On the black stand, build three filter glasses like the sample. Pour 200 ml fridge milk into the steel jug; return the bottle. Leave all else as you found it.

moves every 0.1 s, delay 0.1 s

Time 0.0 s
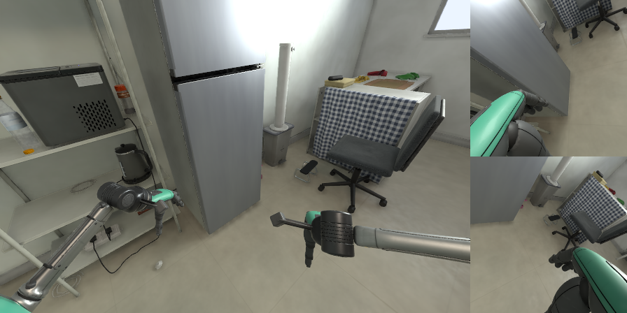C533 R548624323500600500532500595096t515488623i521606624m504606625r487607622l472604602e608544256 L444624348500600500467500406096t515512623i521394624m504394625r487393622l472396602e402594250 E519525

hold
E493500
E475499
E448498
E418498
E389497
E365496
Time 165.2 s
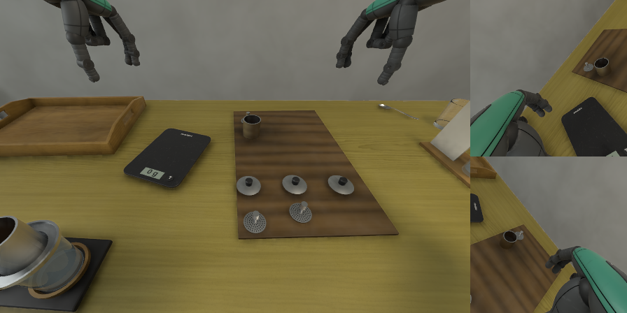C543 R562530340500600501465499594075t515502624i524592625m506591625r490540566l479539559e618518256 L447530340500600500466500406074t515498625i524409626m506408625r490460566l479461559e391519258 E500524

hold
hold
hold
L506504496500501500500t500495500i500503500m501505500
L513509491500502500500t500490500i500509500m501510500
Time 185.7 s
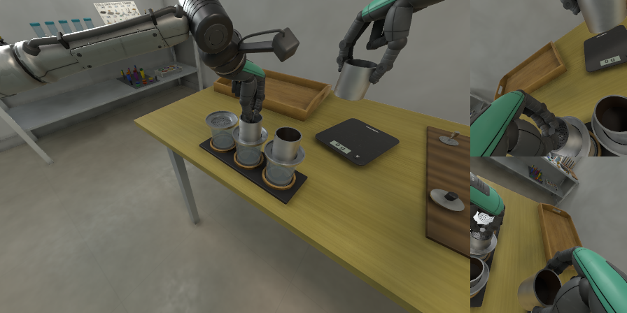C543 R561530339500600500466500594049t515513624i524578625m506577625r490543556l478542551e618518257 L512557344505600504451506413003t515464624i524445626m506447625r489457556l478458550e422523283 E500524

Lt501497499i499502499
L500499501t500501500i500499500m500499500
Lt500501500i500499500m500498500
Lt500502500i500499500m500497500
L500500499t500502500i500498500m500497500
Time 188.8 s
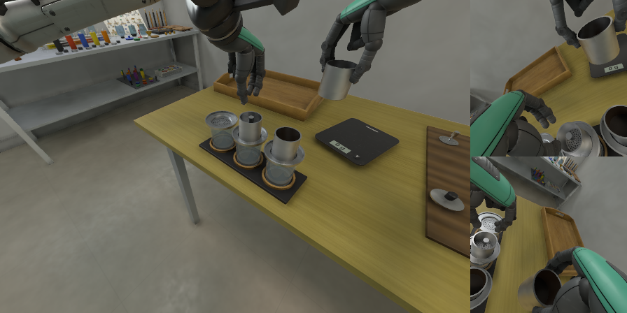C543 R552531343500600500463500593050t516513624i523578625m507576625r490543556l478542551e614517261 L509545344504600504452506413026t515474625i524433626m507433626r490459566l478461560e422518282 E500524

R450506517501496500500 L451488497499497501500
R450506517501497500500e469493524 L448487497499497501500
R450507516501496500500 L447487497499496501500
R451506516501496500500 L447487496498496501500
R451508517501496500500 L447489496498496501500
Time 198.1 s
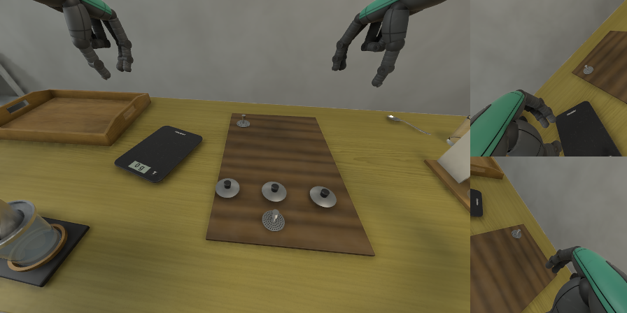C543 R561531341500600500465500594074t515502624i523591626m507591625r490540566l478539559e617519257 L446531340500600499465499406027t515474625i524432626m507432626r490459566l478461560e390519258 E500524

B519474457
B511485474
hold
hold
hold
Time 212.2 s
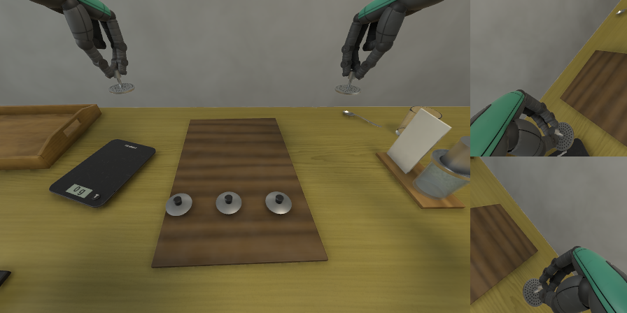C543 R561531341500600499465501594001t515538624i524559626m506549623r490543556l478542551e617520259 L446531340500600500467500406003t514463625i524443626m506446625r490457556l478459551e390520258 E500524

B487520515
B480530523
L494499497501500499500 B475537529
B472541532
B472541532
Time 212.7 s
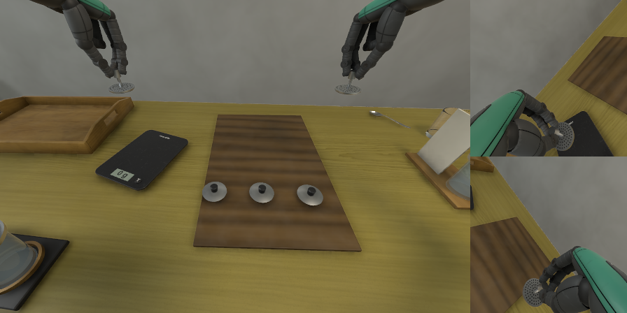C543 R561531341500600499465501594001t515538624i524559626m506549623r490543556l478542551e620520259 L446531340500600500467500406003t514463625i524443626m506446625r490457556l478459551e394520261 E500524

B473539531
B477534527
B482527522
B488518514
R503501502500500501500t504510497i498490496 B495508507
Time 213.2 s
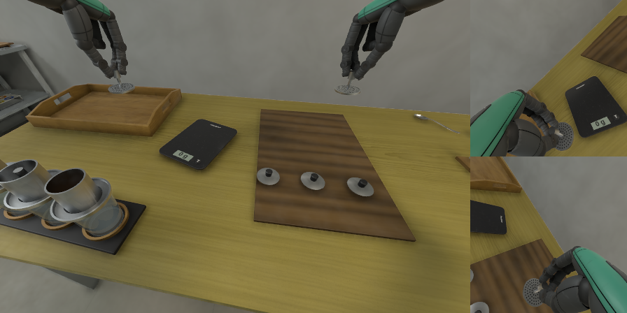C543 R561530341501600500465501594001t515538624i524559626m506549623r490543556l478542551e618520259 L446531340501600501467501406003t514463625i524443626m506446625r490457556l478459551e391520258 E500524

B497507505
B494515511
B488527519
R492495496 B483537527
B480544532
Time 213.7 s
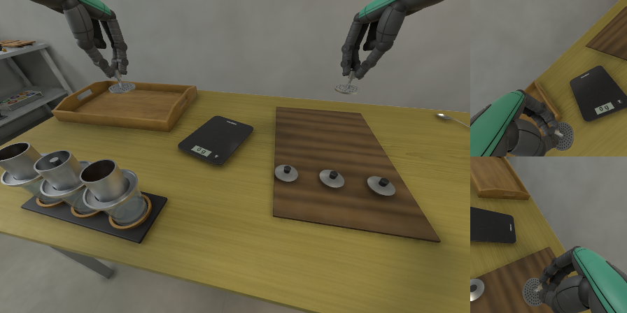C543 R561531341499600499465500594001t515538624i524559626m506549623r490543556l478542551e618520258 L446531340499600500466500406003t514463625i524443626m506446625r490457556l478459551e392520259 E500524

Lt504492498m500501499 B479546533
B480545532
B482540529
B485533525
B489523518
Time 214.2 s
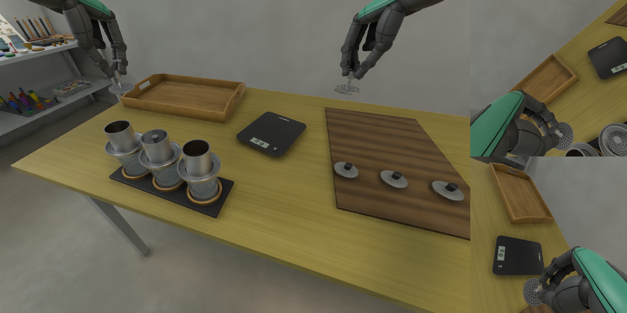C543 R561530341500600500465500594001t515538624i524559626m506549623r490543556l478542551e618520259 L446531340500600500467501406004t515463625i524443626m506447625r490457556l478459551e391520258 E500524

B494513509
Lt502491497i498509497
hold
Lt502490497i498510497
hold
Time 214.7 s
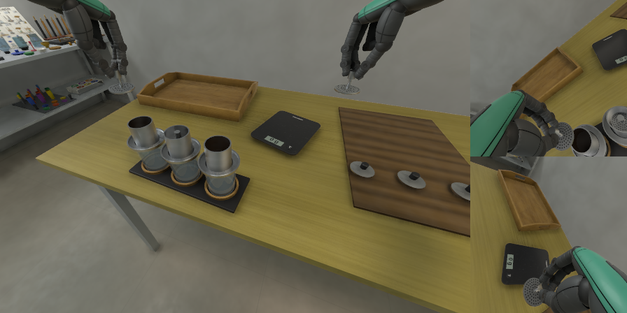C543 R561531341500600499465500594001t515538624i524559626m506549623r490543556l478542551e616520259 L446531340500600500466500406003t515463624i524443626m506446625r490457556l478459551e390520257 E500524

hold
hold
Rt505510497i498489496
hold
hold
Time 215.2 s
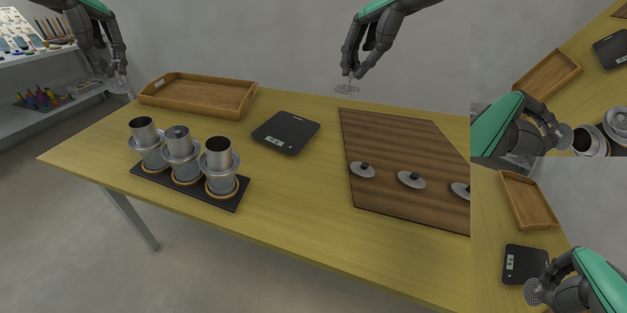C543 R561531341500600500465500594001t516538624i525559626m506549623r490543556l478542551e617520259 L446531340500600500467500406003t514463624i525443626m506446625r490457556l478459551e390520258 E500524

L500500499
L501506500500498499500
L502514501500495499500
L502522501501492498500
L502527501501491498500
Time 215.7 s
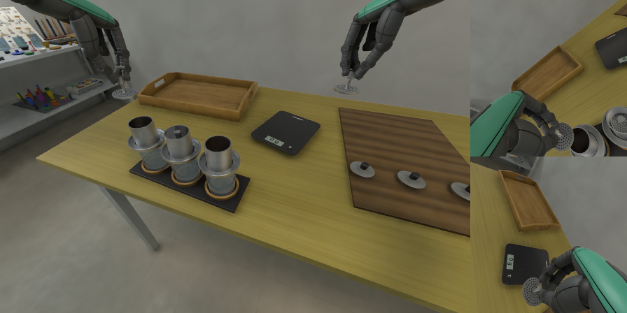C543 R561531341500600500465500594001t516538624i525559626m506549623r490543556l478542551e617520259 L446536341502600501473501404003t514463624i525443626m506446625r490457556l478459551e389522257 E500524

L502524500501492498500
L502517500500494498500
L502509500500497499500t504490497i497510496
hold
hold
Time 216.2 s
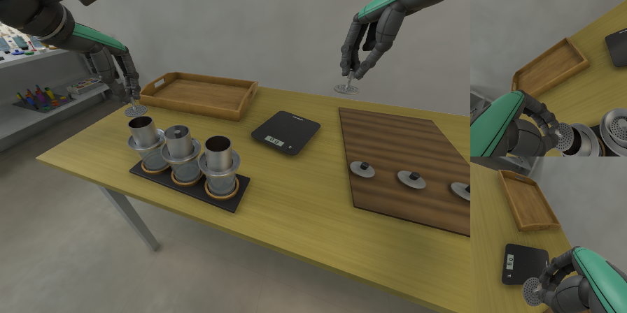C543 R561531341500600500465500594001t516538624i525559626m506549623r490543556l478542551e617520259 L447544341504600502482502402003t514463624i524443626m506446625r490457556l478459551e388525256 E500524

Lt504489497
L500500500
L500505499500500499500i497511496
L500511497501500498500
L499514497t504488496
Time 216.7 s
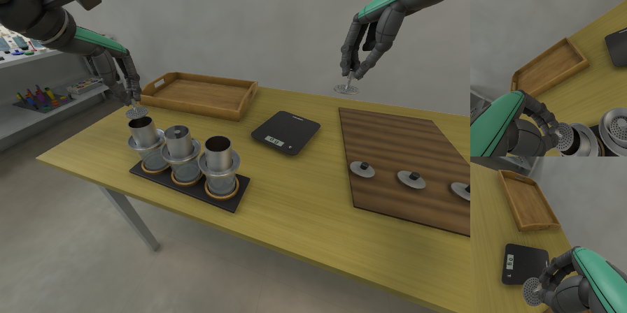C543 R561531341500600500465500594001t516538624i525559626m506549623r490543556l478542551e617520259 L447546341505600502482503402003t515463625i524443626m506446625r490457556l478459551e387525255 E500524

L499514498
L500513500
L500513500
L500512500
L500511500
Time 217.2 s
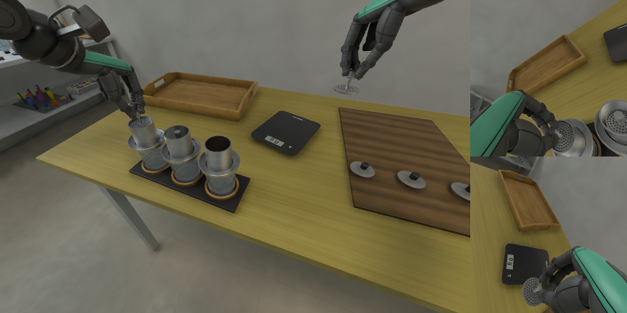C543 R561531341500600500465500594001t516538624i525559626m506549623r490543556l478542551e617520259 L447554340506600502481503402003t515463624i524443626m506446625r490457556l478459551e385528253 E500524

L500512500
L500511499e498500497
L500506499
L500501500
hold
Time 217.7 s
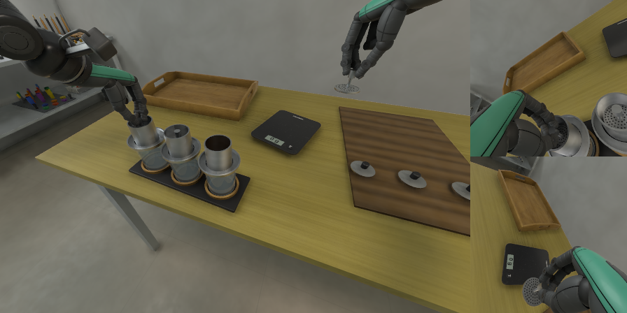C543 R561530341500600500465500594001t516538624i525559626m506549623r490543556l478542551e617519259 L447558340506600502481503402003t515463624i524443626m506446625r490457556l478459551e385528252 E500524

Lt503489497
Lt502492498i498508497
L500500500t501497499i499503499
Lt500501500i500499500m500499500
Li500499500m500498500
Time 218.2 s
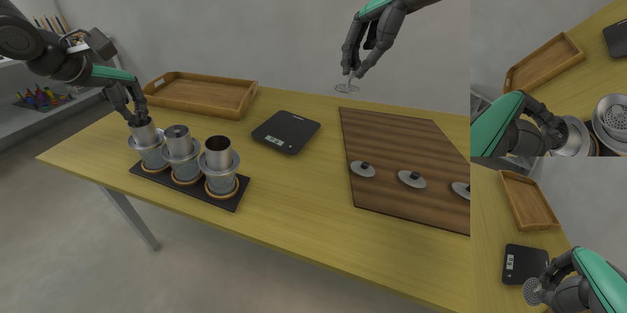C543 R561530341500600500465500594001t516538624i525559626m506549623r490543556l478542551e617519259 L447558340506600502481503402004t514464625i524442627m506446625r490457556l478459551e385529252 E500524

Lt500502500i500498500m500497500
Lt500502500i500498500m500497500
Lt500506499i500494499m500493500r500501501l500501501
Li500495499r500503503l501502503
Lt501503500i500497499r500502506l501502505
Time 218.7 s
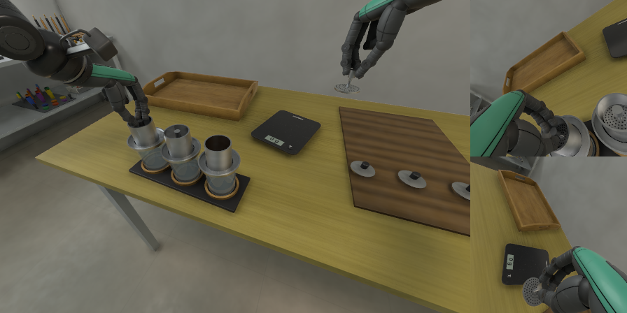C543 R561530341500600500465500594001t516538624i525559626m506549623r490543556l478542551e617520259 L447558340506600502481503402016t514469624i524436626m506439625r490459557l478460552e385529252 E500524

Li500500499m500498501r500501504
Li500501500m500498501r500500503
Li500501500m500498501r500500502l500500502
L500499501m500498501
Lr500500502l500500502
L500498500m500498501r500500502l500500502
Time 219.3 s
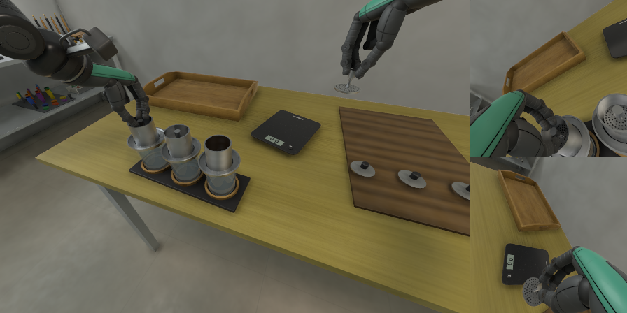C543 R561530341500600500465500594001t516538624i525559626m506549623r490543556l478542551e617520259 L447558340506600503482504402017t515469624i524437625m506438625r490460563l479461557e385528252 E500524

L500497500r500500502
L500495500m500498500r500500502l500500502
L500492499m500500499
L500490499
L500488499m500501500
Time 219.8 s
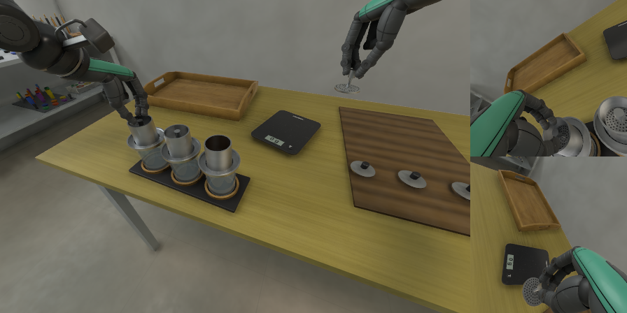C543 R561530341500600500465500594001t516538624i525559626m506549623r490543556l478542551e617520259 L447555340506600502482503402018t515469625i524437625m506436625r490460566l478461560e385528252 E500524

L501487500
L500489500
L500492500
hold
L500498499
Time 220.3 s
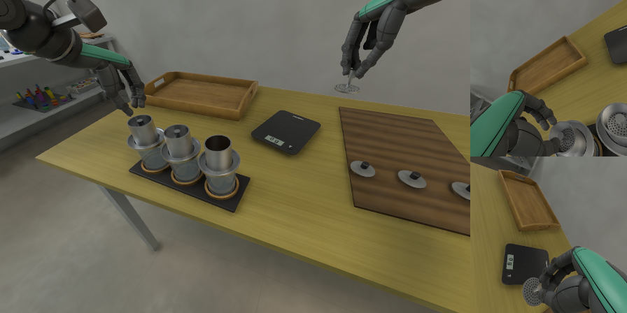C543 R561530341500600500465500594001t516538624i525559626m506549623r490543556l478542551e617520259 L448550340506600503481504402018t515469625i524437625m506437625r490460566l478461560e386526253 E500524

hold
hold
R493501497 L500494500t500503500i500498500m500498500
R484503495500499500500 L500489500t500505500i500496500m500495500
R472505491501498501500 L499482500500502500500i500496500
R463507488501497501500 L498477501499505501500m500497500
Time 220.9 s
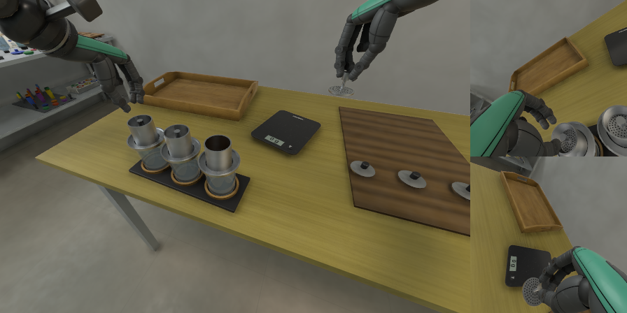C543 R554532339499600500463500593001t516538624i525559626m506549623r490543556l478542551e616520260 L447546340506600502481504402025t515473625i524433625m506433625r490460566l478461560e387525254 E500524

R457508487501497501500e493497508 L496470501499508503500
R455509486501497501500 L496466502499509503500
R454509485502497502500 L497470501499508503500
R454510485502497502500 L498479501499506502500
R454510486501497501500 L498489501
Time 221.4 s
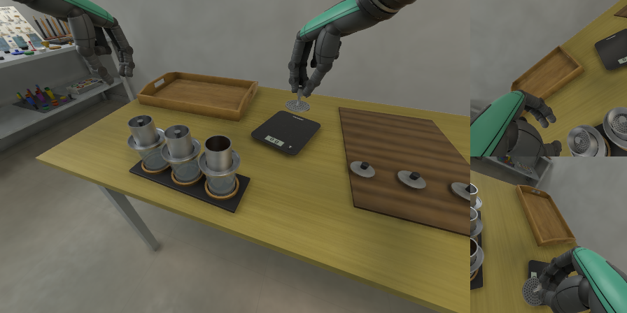C543 R530537331497600503458496591001t516538624i525559626m506549623r490543556l478542551e610519266 L445531341501600500467500406027t515474625i524433625m506432625r490460566l478461560e390521259 E500524

R454509486501497501500e482496516 L499496500
R453509486501497502500e481494515
R454509485501497502500
R457509486501497501500
R460508487501497501500
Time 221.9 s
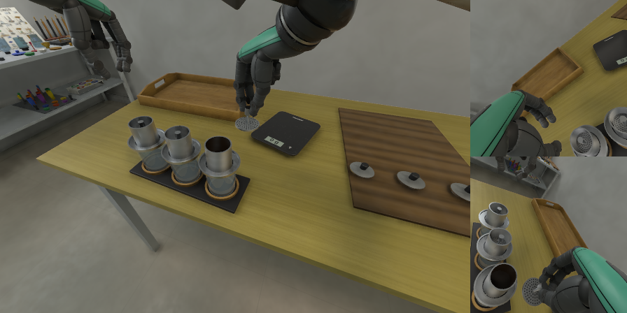C543 R506542324495600504453494588001t516538624i525559626m506549623r490543556l478542551e599517275 L445531342501600500467500406027t515474625i524433625m506432625r490460566l478461560e391521259 E500524

R469506490501497501500
R479504493501498501500
R490502496
hold
hold
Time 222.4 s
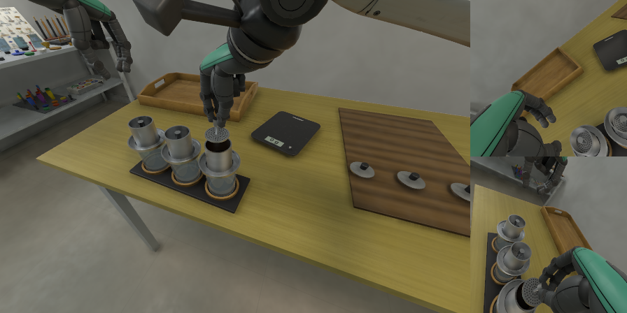C543 R496545321494600505451493587001t516538624i525559626m506549623r490543556l478542551e593517279 L445531342501600500467500406027t515474625i524433625m506432625r490460566l478461560e391521259 E500524

hold
R500499500
R500500500
R499505500501500498500e498496500
R499510500502500496500
R499512500501500496500
R500512500
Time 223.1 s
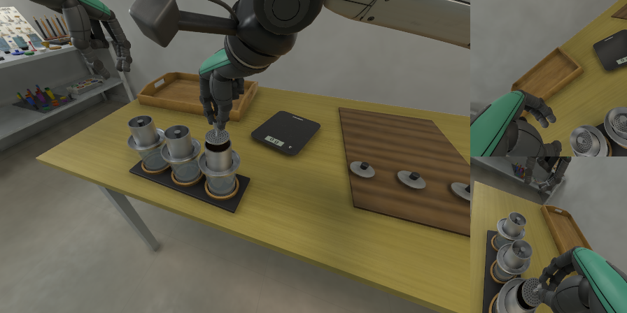C543 R496547321497600507451493587001t516538624i525559626m506549623r490543556l478542551e592516279 L445531341501600500467500406027t515474625i524433625m506432625r490460566l478461560e391520259 E500524

R500512500
R500511500
R500511500
R500511500
R500511499
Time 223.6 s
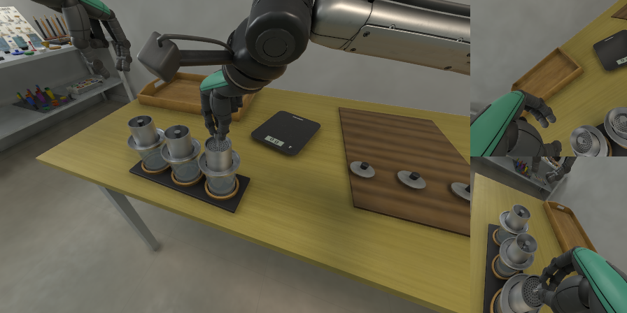C543 R496554321498600506451494587001t516538624i525559626m506549623r490543556l478542551e592519280 L445531341501600500467500406027t515474625i524433625m506432625r490460566l478461560e391520259 E500524

R500510499
R500506500
hold
hold
hold
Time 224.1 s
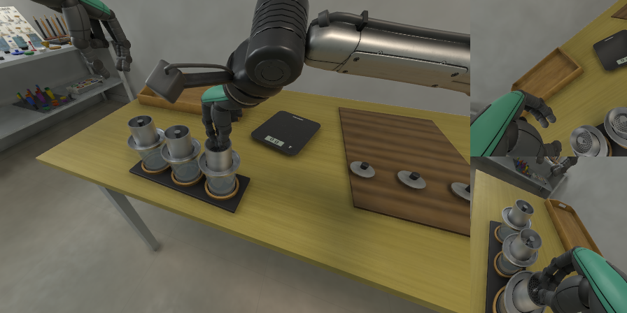C543 R496557321498600506451494587001t516538624i525559626m506549623r490543556l478542551e593521280 L445531341501600500467500406027t515474625i524433625m506432625r490460566l478461560e391520259 E500524

Rt502505498i498495498
Rt500499500i500499500
R500500500i500501500m500501500
Rt500499500i500502500m500502500
Rt500498500i500502500m500503500
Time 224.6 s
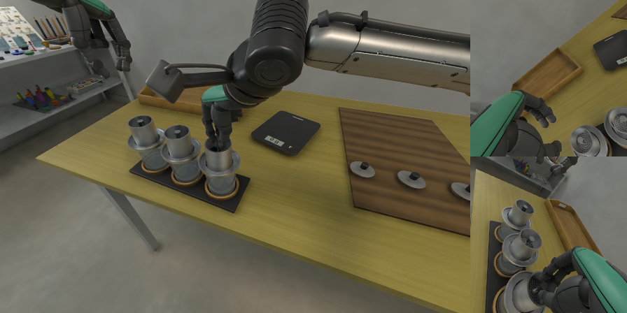C543 R496557321498600506451494587004t516536625i525561626m506549623r490543556l478542551e593521280 L445531341501600500467500406027t515474625i524433625m506432625r490460566l478461560e391520259 E500524

Rt500497500i500503500m500504501
Rt500495500i500505500m500510502r500498503l500499503
Ri499502500m500510502r500499503
Ri499500500m501509502r500498507l501498506
hold
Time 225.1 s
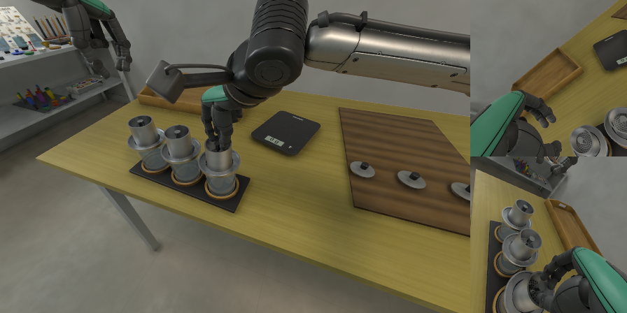C543 R496557321498600506451494587016t515531625i524565626m506560625r490542559l478541553e593521280 L445531341501600500467500406027t515474625i524433625m506432625r490460566l478461560e391520259 E500524

Rr500500504l500500503
Ri500499499m500502500r500500502l500500502
Rr500500502
R500499501t499499500m500502500l501499502
Rl501500501
R500498500m500502501r500499501l501500501
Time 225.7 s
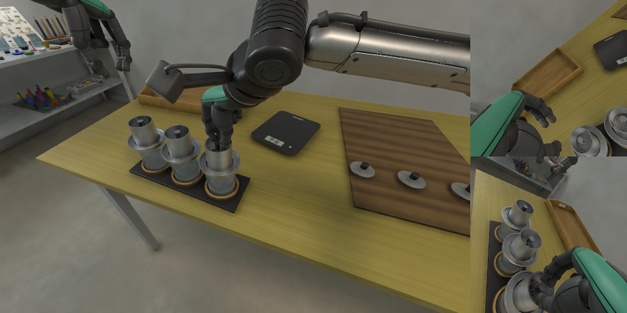C543 R496557321498600506451494587016t515531624i524563625m506562625r490541565l478539558e593521280 L445531341501600500467500406027t515474625i524433625m506432625r490460566l478461560e391520259 E500524

R500497499
R500496499
R500494500m500499500
R500491500
R500489499
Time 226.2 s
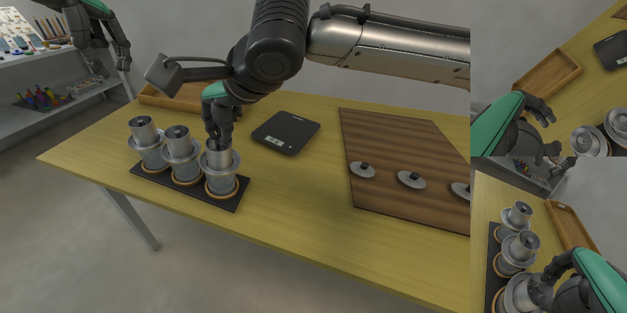C543 R496555321498600506451494587018t515530624i524563625m506564626r490540566l479539559e592520280 L445531341501600500467500406027t515474625i524433625m506432625r490460566l478461560e391520259 E500524

R500487499
R500488500
R500490500e498493499
R500494500e499495499
R500497499e500496499
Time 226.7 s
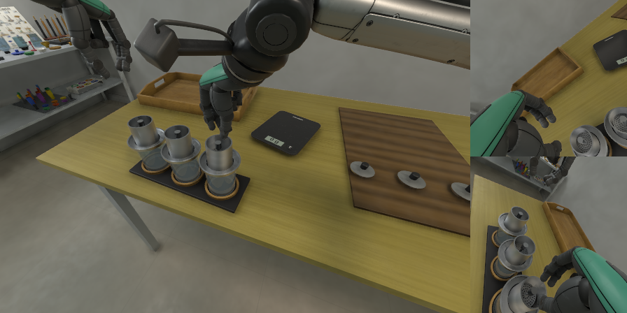C543 R496549321498600506451494587018t515530624i524563625m506563626r490540566l479539559e592517279 L445531342501600500467500406027t515474625i524433625m506432625r490460566l478461560e391520259 E500524

Re500499500 Le500498498
R500500500
hold
hold
R500493500t500495500i500505500m500505500
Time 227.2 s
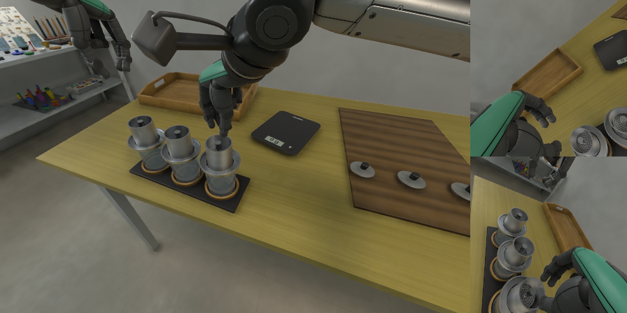C543 R496549321498600506451494587018t515530624i524563625m506563626r490540566l479539559e592517279 L445531341501600500467500406027t515474625i524433625m506432625r490460566l478461560e391520258 E500524

R502488500
R512487503500501500500
R524489507500502500500
R538489512499503500500
R547488514499503500500e527501482
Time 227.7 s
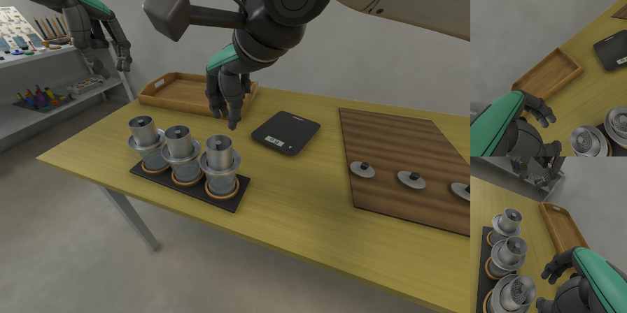C543 R501544323498600506452494587027t515526624i524568625m506568626r490540566l479539559e595516278 L445531342501600500467500406027t515474625i524433625m506432625r490460566l478461560e391520258 E500524

R551488515498504500500
R552488516498504499500
R552488516498504499500
R551488516499504499500
R551488516499504500500
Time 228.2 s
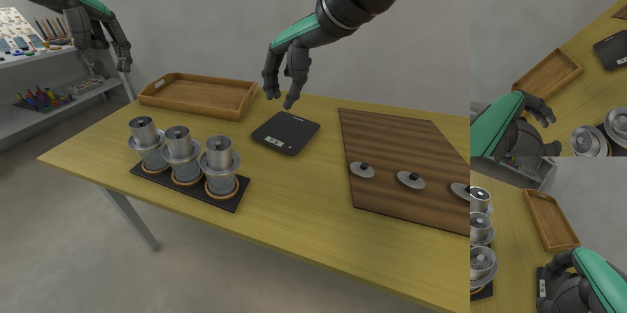C543 R530538332499600503459497591027t515526624i524568625m506568626r490540566l479539559e610519266 L445531342501600500467500406027t515474625i524433625m506432625r490460566l478461560e391520258 E500524

R551488516499503500500e514501485
R550488515499503499500e511500487
R546489514499504499500e508499490
R536491511499503500500
R525494507499502500500
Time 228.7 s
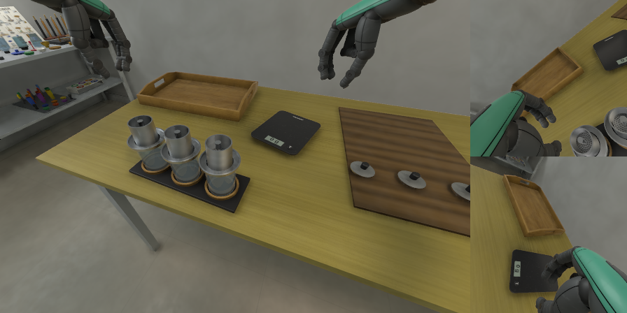C543 R555532340500600501465499594027t515526624i524568625m506568626r490540566l479539559e616520259 L445531341501600500467500406027t515474625i524433625m506432625r490460566l478461560e391520258 E500524

R513496504
hold
hold
hold
hold
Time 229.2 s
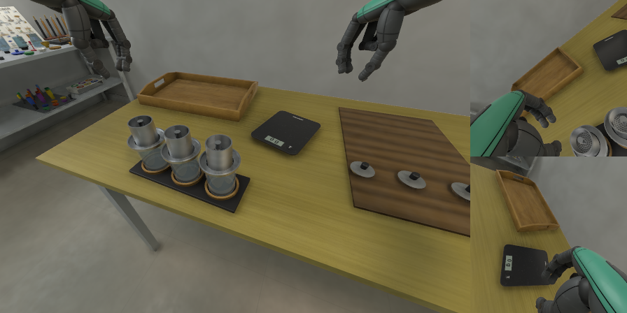C543 R560531342500600500466499594027t515526624i524568625m506568626r490540566l479539559e617520259 L445531341501600500467500406027t515474625i524433625m506432625r490460566l478461560e391520258 E500524

hold
B499498495
B497493481
B494487463
B491482451
B490481449
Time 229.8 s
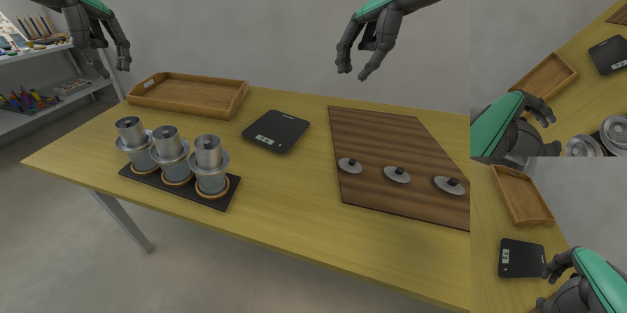C543 R560530342500600500466500594027t515526624i524568625m506568626r490540566l479539559e618519259 L445531341502600500467500406027t515474625i524433625m506432625r490460566l478461560e392520258 E500524

B492484456
B495490472
L495501501500500500500 B498495486
B498493483
B497487466
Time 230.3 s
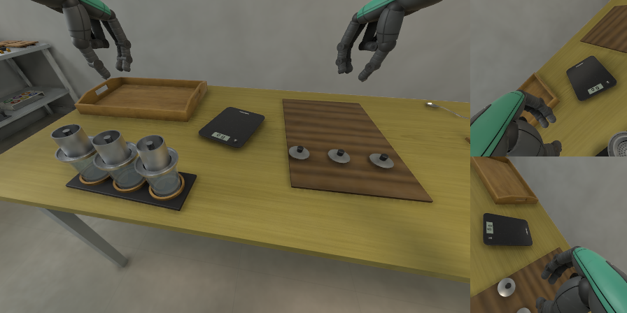C543 R560531342499600501466499594027t515526624i524568625m506568626r490540566l479539559e616520259 L445530342500600500467500406027t515474625i524433625m506432625r490460566l478461560e390520259 E500524

R505500499500500500500 B495481451
B494479448
B495481456
B497489473
hold
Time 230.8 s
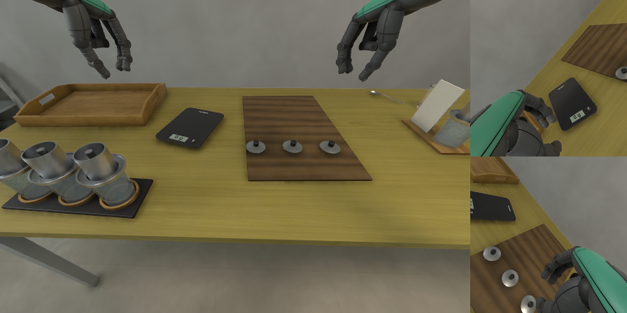C543 R560531342499600500466499594027t515526624i524568625m506568626r490540566l479539559e615520259 L445530342500600500466500406027t515474625i524433625m506432625r490460566l478461560e389520259 E500524

hold
hold
hold
hold
hold
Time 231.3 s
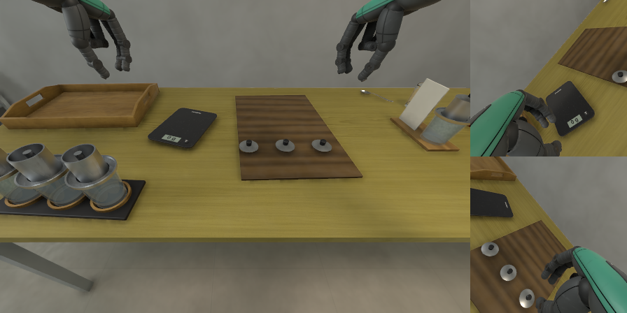C543 R560531342500600500465500594027t515526624i524568625m506568626r490540566l479539559e617519259 L445531342501600500467500406027t515474625i524433625m506432625r490460566l478461560e391520258 E500524

hold
hold
L500500499
hold
L503501501t500503500i500497500m500497500
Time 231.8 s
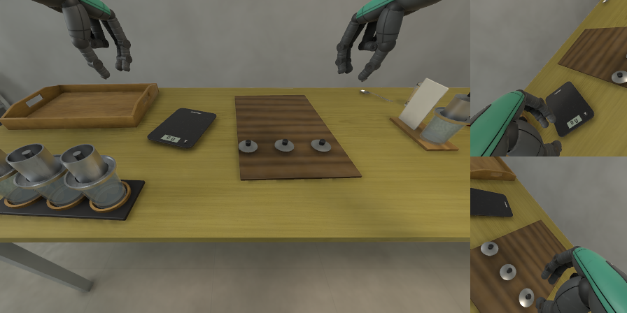C543 R560531342500600500466500594027t515526624i524568625m506568626r490540566l479539559e616520259 L445531341501600500467500406027t515474625i524433625m506432625r490460566l478461560e391520258 E500524

L509506503500501500500
L519514505
L529521507500502500500
L537526509500503500500
L541528510500503500500
